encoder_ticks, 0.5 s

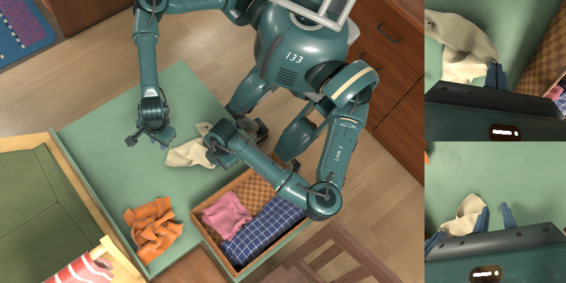R joints 104 16 -110 80 -73 77 41, 507 -52 56, -1 0 -100, 32 -95 -1, 27. L joints 85 36 -87 114 87 -91 -101, 393 104 40, 0 -1 -100, -1 100 -1, 2. Torso joints 248. Base. Camera 734 437 1212, -28 -31 -91, -79 61 4
3229,2232,794,2963,1216,2920,2516,27,3014,2456,1059,3346,3033,1008,894,2,248,0,0,2048

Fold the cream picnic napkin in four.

3193,2160,808,2919,1196,2917,2372,30,3012,2468,1060,3366,3033,1007,902,0,248,0,0,2048
